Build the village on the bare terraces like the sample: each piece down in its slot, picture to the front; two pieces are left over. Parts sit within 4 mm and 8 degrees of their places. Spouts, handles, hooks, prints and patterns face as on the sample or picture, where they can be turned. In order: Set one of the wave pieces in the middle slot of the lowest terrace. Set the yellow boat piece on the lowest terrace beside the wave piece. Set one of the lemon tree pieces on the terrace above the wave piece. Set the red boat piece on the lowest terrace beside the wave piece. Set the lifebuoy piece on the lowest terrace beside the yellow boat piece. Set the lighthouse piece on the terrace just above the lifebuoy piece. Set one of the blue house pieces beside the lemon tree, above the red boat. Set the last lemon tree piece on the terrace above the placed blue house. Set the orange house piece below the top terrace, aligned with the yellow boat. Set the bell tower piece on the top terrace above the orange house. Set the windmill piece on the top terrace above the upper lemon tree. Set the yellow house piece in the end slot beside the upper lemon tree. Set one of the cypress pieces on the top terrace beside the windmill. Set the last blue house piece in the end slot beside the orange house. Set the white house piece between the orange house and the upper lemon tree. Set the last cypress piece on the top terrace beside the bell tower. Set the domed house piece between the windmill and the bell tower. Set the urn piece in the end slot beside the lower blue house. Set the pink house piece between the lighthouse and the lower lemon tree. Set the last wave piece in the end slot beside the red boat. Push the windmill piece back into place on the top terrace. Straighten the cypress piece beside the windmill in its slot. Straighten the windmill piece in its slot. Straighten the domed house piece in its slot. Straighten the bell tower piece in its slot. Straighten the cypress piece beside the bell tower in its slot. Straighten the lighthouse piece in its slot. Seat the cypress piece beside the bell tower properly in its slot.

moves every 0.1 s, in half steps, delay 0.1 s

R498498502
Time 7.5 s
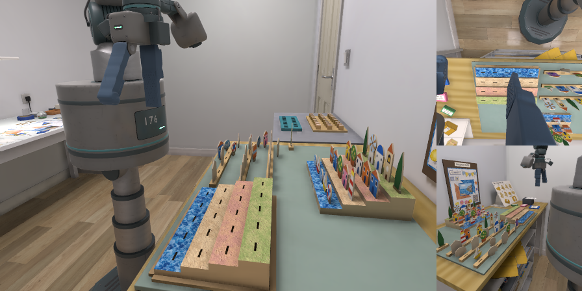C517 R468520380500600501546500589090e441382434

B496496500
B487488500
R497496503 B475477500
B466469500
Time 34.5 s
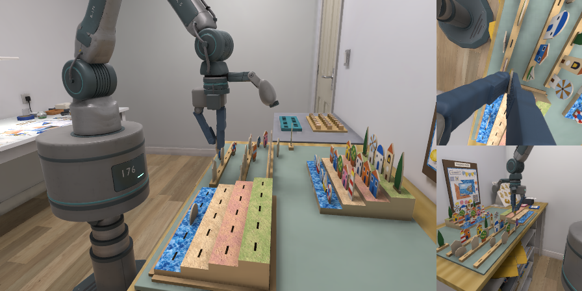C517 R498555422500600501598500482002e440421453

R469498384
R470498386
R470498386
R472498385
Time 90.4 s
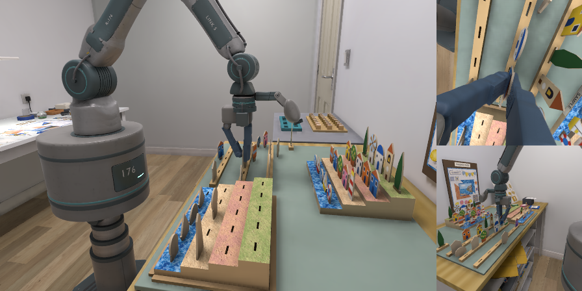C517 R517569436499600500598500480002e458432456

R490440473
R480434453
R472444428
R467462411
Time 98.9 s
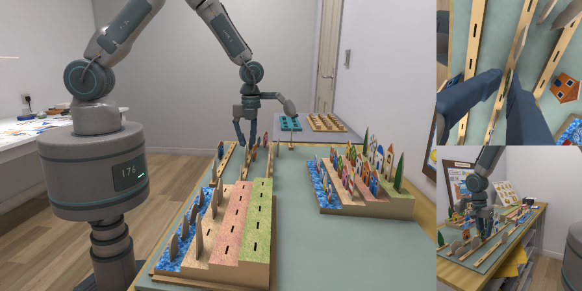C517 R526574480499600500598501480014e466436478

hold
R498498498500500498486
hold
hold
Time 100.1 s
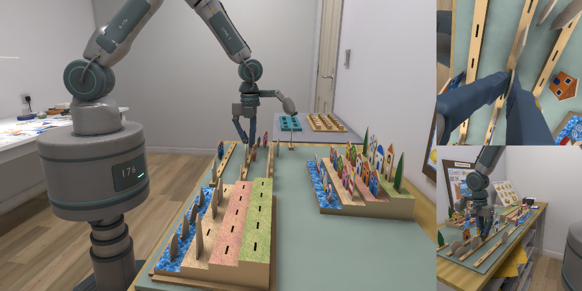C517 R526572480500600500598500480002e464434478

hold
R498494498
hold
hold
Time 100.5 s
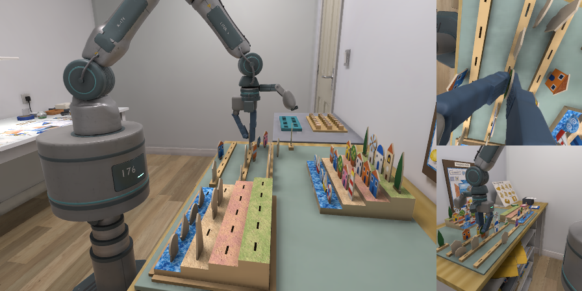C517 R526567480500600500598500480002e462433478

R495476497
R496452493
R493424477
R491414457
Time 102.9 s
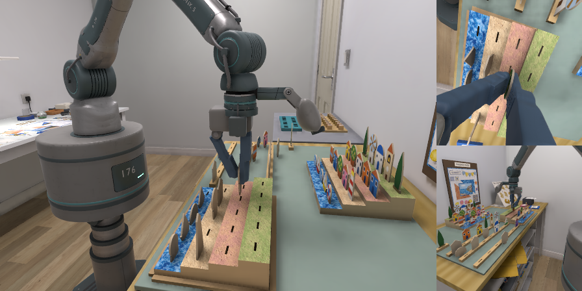C517 R511562383499600501598501480002e452439430

R499498504
hold
hold
R501500504
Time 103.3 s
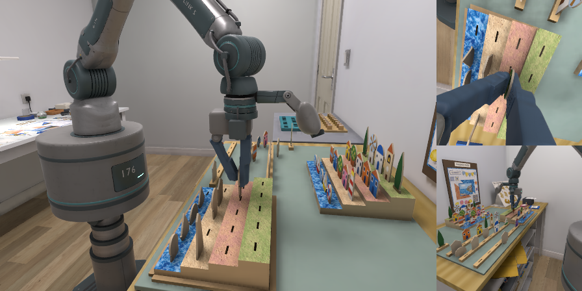C517 R510563383499600500598501480002e453439430

R501504506
R501510504
R498514502
R498516502
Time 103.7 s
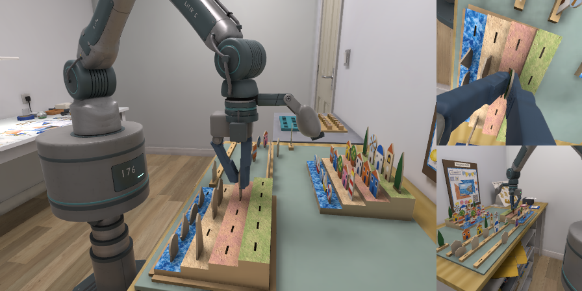C517 R511564383499600500598501480002e453440430

R498514502
hold
R498502502
hold
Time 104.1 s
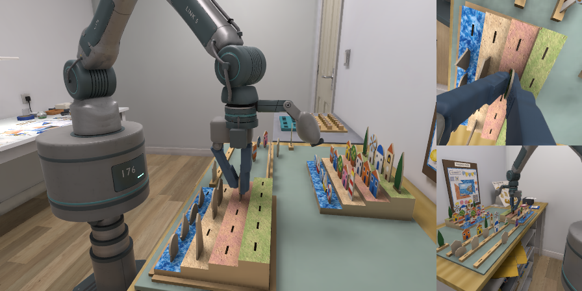C517 R511567383499600500598501480002e454441429

hold
R498500502500500500510
R498500502500500500503
R500492502
R504474501
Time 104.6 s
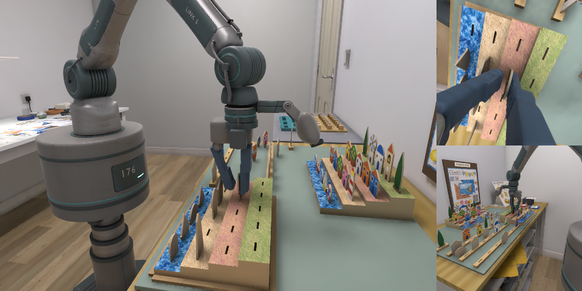C517 R511567383499600500598501480008e454441429

R504448501
R502420502
R508414521
R522434555500502500500
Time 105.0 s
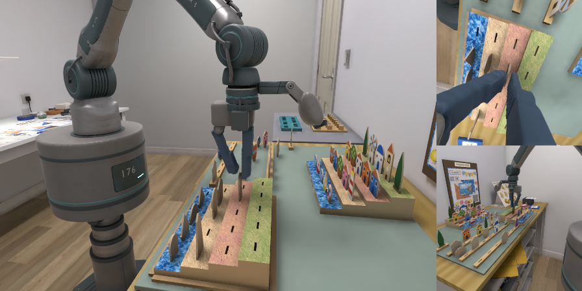C517 R512556383500600500598500480008e452438431

R537464588500504500506
R545486605
R546498609500504500500
R544504611
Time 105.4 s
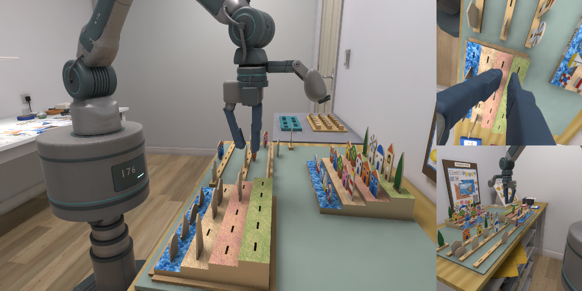C517 R519549401499600500597500478014e451432441

R546504609502506500500
R546506609502506500500
R546506609502506500500
R546506611500506500500
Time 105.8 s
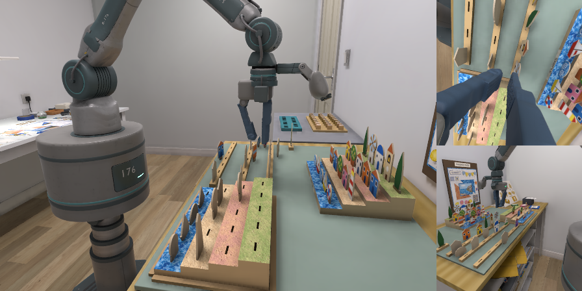C517 R529551423499600500596501474014e456432451

R546506609500506500500
R546506609502506500500
R545506607502504498500
R545504607502504498500
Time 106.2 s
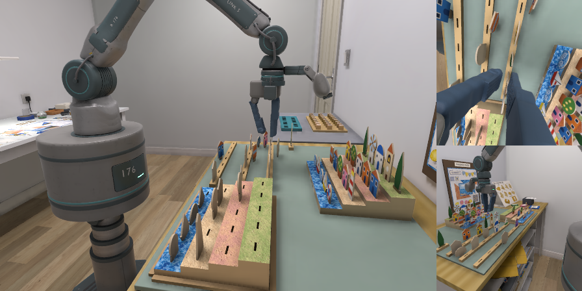C517 R538553445499600499595501469014e462434461

R543508607502504500500
R545510607502504500500
R542514600502504498500
R534520585502504498500
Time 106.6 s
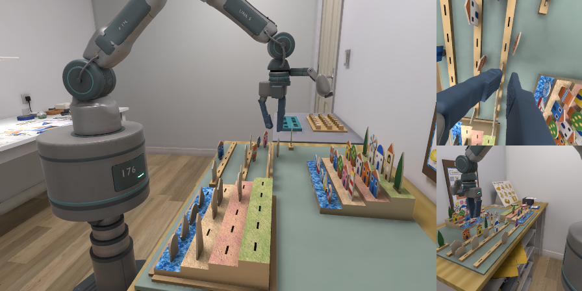C517 R546555464499600499594501467014e468438471

R523526559
R511530530
R502522512
hold
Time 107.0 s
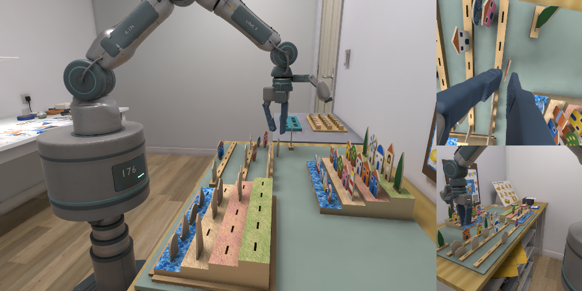C517 R552561478499600500594501465014e473443477

R498500498
hold
R498498498
R498502498
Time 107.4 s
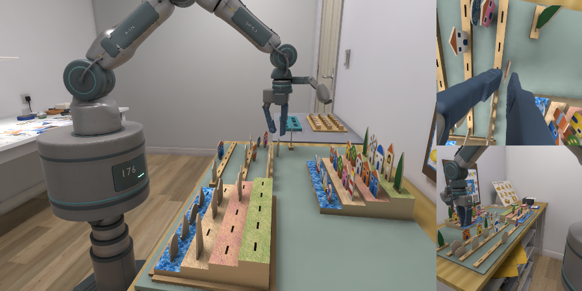C517 R552562478499600500594501465014e473444477

R498514500
R498530500
R498546500
R496554499
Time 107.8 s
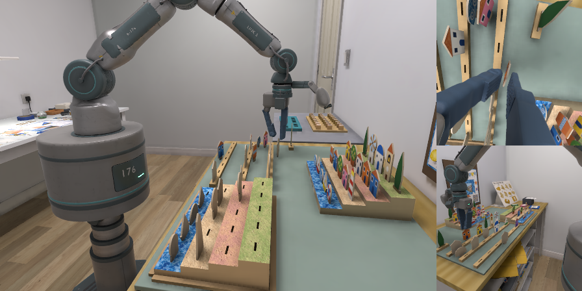C517 R552566478499600500594501465014e475446477

R494556499
R494542499
R492526502
R494508501500498500500
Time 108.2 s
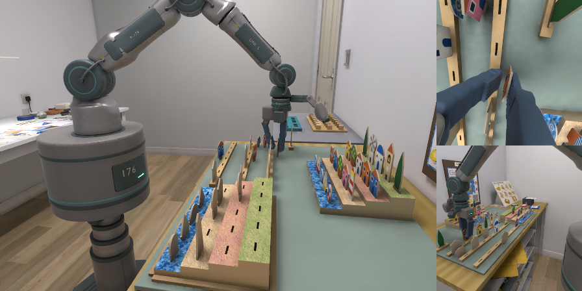C517 R552577478499600500594501465014e479451477

hold
R498498498500500500500
hold
R496496499500500500486
R498496500
hold
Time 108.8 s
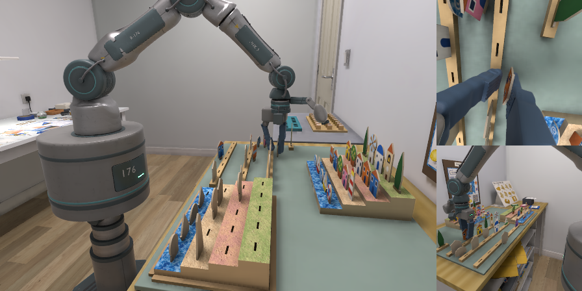C517 R551578478499600500594501466014e479451477

hold
hold
hold
R496492499
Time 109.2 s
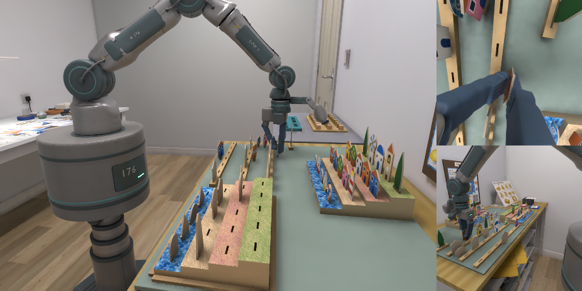C517 R551578478499600500594501466002e479451478

R496482499
R498472498
R498462498
R498466498
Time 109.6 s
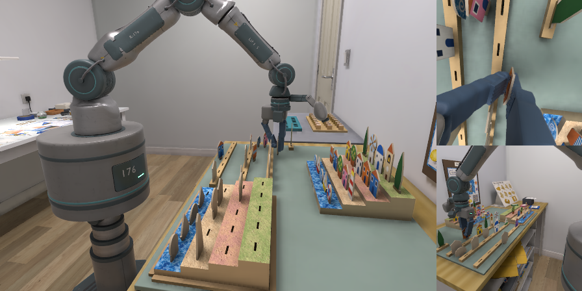C517 R551575478499600500594501466002e478450477

hold
R498494500
hold
hold
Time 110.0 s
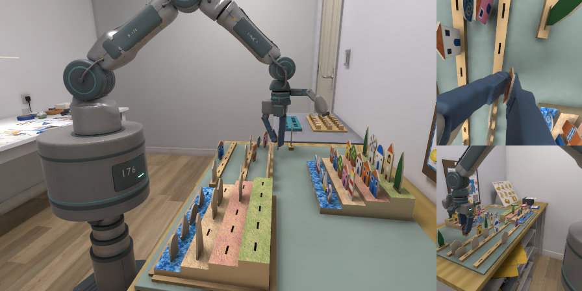C517 R551571478499600500594501466002e477448477

hold
hold
R497478497
R497456495
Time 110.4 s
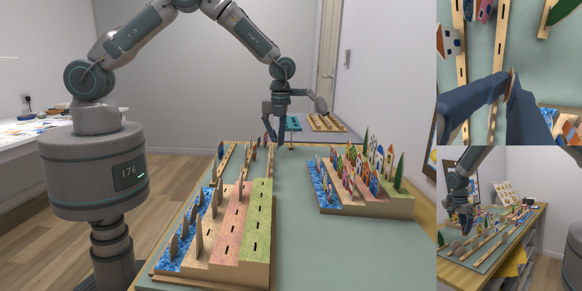C517 R551571478499600500594501466002e477448477

R492426481
R485414466500498500500
R475418440
R466436419500498500500
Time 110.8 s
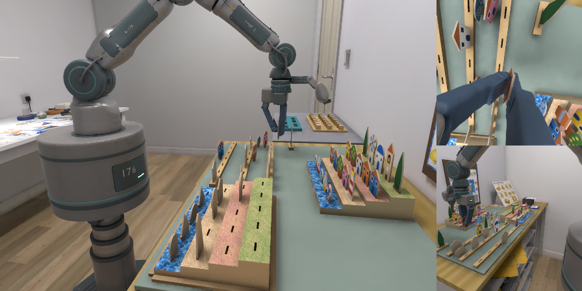C517 R550559475499600500594501467002e471441476

R461460402500498500500
R458478397500496500500
R457490395
R457496393498496500500
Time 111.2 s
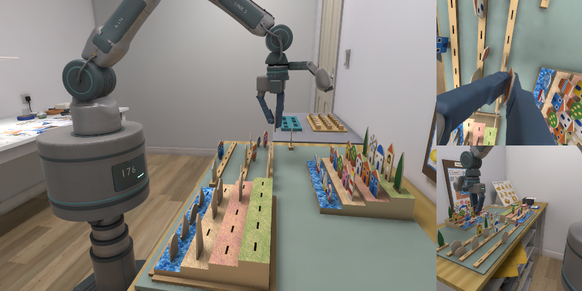C517 R543550457500600501595501468002e464434467

R457496393
R457496393498496500500
R457496393
R457498393498496500500
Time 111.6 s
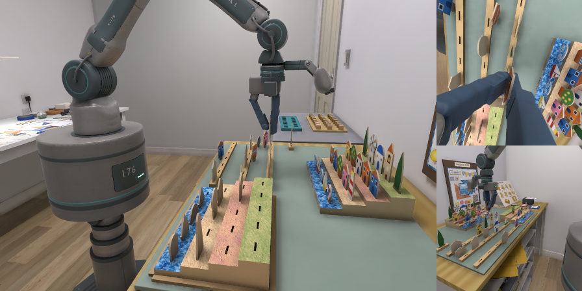C517 R535549435500600501596500471002e459432457

R457498395498496500500
R457498395498496500500
R457496395500496500500
R457496395
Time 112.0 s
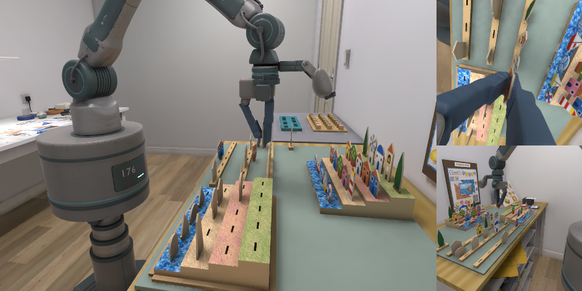C517 R527549413500600500596501473002e456433448

R457496395498498500500
R457496395498496500500
R457496395
R457498395498496500500
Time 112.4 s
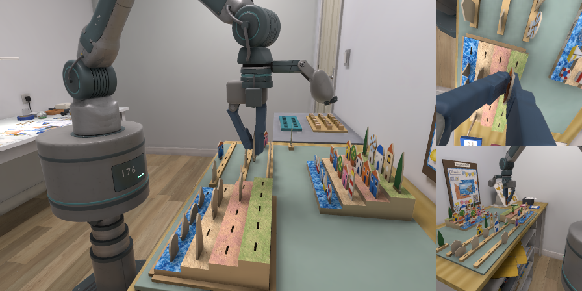C517 R519549391500600501597501476002e452435437

R457502395
R458508397498498500500
R461522402498498500500
R463540414
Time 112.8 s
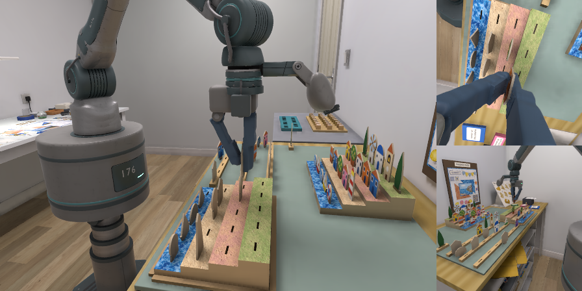C517 R510550369500600501598501478002e450440426

R475556438498498500500
R484562464
R493554487
R498536498
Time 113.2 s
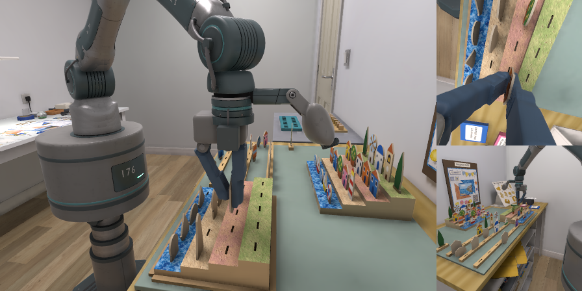C517 R505561355499600501598501479002e450448416

R498518502
hold
hold
hold
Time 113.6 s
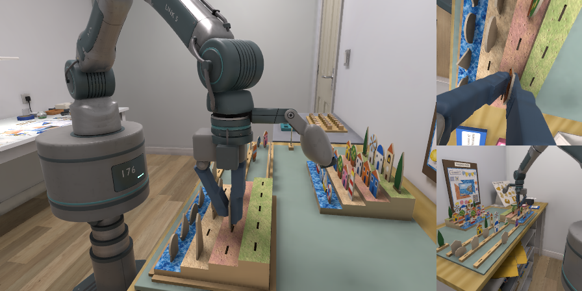C517 R505566355499600500598501479002e451451415

hold
R501496504
R501496506
R501496506
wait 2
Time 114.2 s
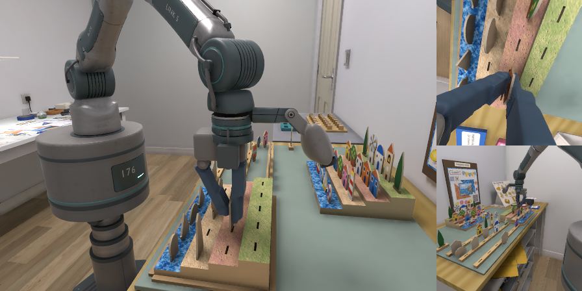C517 R505566355499600500598501479002e451451415

R499500504
R499502504
R499508504
R498514502
R498518502
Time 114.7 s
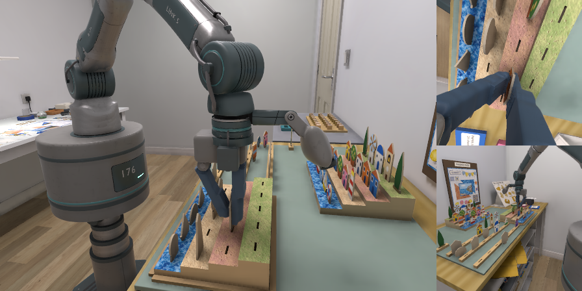C517 R505567355499600500598501479002e452451415

R500514502
R498508502
hold
hold
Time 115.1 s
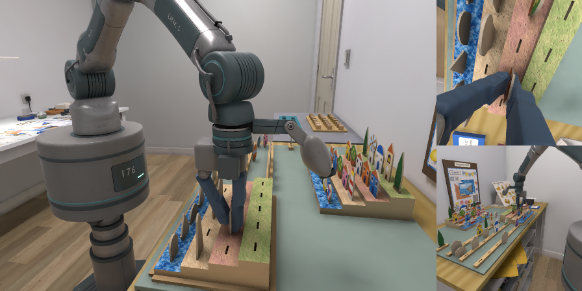C517 R505570355499600500598501479002e452453414

hold
hold
hold
hold
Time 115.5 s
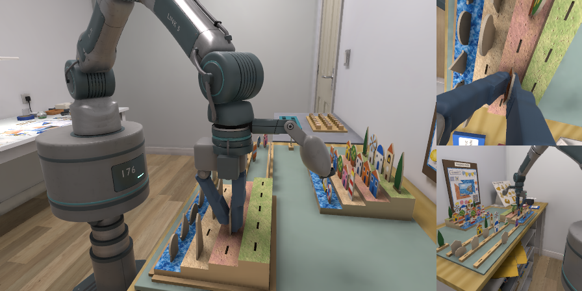C517 R505570355499600500598501479002e452453414

hold
R498496502500500500510
R498496502500500500508
hold
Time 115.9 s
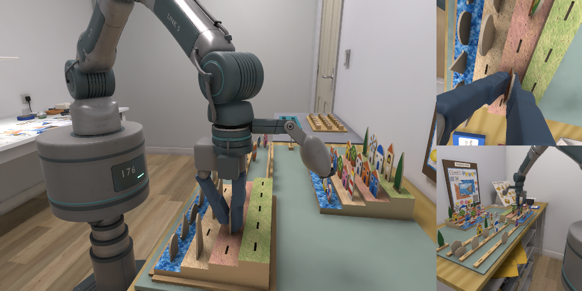C517 R505570355499600501598501479004e452453414

hold
R500494502
R504480501
R508458500
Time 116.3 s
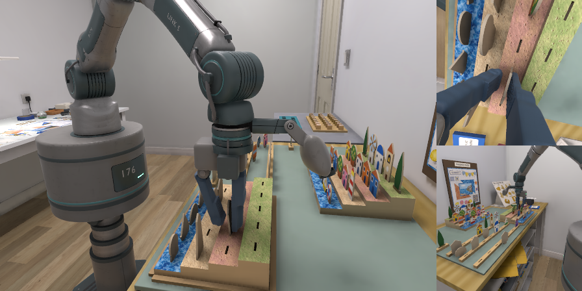C517 R505570355499600501598501479014e452453414

R506422501
R504398509
R512406536
R524436566
